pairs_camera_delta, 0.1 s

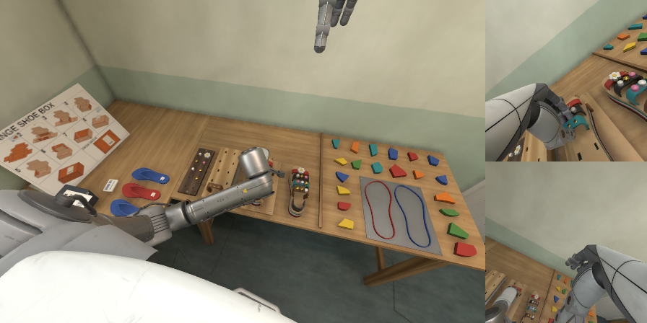R 139 -228 356, 0 62 78, 41 -72 56, 104, tips 9 -10 133, 25 112 135, 7 113 135, -11 113 131. L 73 34 821, 1 57 82, -23 80 -55, 13, tips 16 -34 134, 26 -63 135, 7 -63 135, -11 -47 60. Base. Head 24 52. Camera 762, 0 -62 -79

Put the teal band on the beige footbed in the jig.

R: position x=+0 y=+0 z=+0 rotation rx=-0.1 ry=+0.0 rz=+0.0 | L: position x=+1 y=+6 z=+7 rotation rx=+0.1 ry=+0.1 rz=+0.0 grip=-13 thumb thumb_x=+1 thumb_y=-14 thumb_z=-4 index index_x=-1 index_y=+7 index_z=-2 middle middle_x=+0 middle_y=+7 middle_z=-3 ring ring_x=+0 ring_y=+1 ring_z=+0
